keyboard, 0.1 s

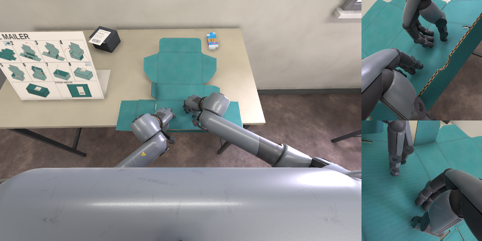R 50 665 345, 1 100 -2, -60 2 80, 21, tips 17 28 124, 25 65 125, 6 66 125, -14 65 121. L -61 648 270, -2 100 -3, -36 -3 -93, 96, tips 16 14 121, 29 -106 124, 6 -107 125, -18 -107 121. Base. Head 0 65. Camera 1485, 0 91 42, 100 0 0

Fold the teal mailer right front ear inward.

R> z3 L> d1 f5 w3
